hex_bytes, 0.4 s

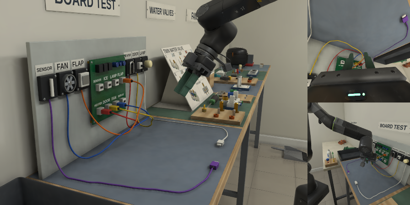R 86 187 893, -55 82 -18, 31 0 -95, 33. Camera 1230, 0 24 97, 100 -1 0

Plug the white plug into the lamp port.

AE598A80F530807417B3D
